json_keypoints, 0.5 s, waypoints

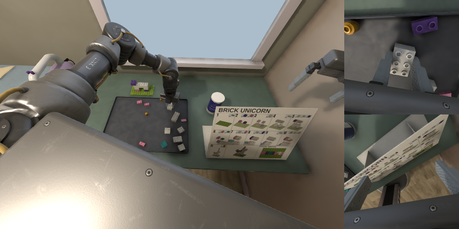R 543 -287 387, 0 0 -100, 0 -100 0, 110. L 553 224 24, 0 0 -100, 8 -100 0, 30. Head 23 58. Camera 114 27 694, 48 20 -85, 39 -92 0
{"right": {"points": [543.4, -287.1, 506.9, 543.3, -222.0, 386.9, 543.3, -352.0, 386.9]}, "left": {"points": [553.3, 224.6, 144.2, 555.0, 199.4, 24.3, 550.9, 249.6, 24.2]}, "head": [0.400, 1.019]}

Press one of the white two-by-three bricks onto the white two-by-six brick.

{"right": {"points": [543.3, -287.1, 507.0, 543.2, -222.1, 387.0, 543.2, -352.1, 387.0]}, "left": {"points": [567.8, 289.2, 208.5, 561.5, 268.0, 88.4, 573.4, 311.7, 88.6]}}
